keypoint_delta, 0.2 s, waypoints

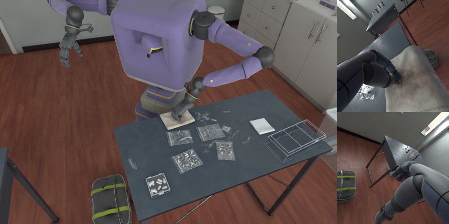R -445 589 963, 0 100 0, -45 0 -89, 83, tips 17 -11 104, 26 92 107, 7 92 107. L 64 805 785, 0 100 0, 81 0 59, 0, tips 17 -36 107, 26 -41 107, 7 -41 107. Camera 1585, 1 70 72, 100 -2 0

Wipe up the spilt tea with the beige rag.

R500500500500500500500500500 L533502509500500500500500500t501484494i500509494m500505498
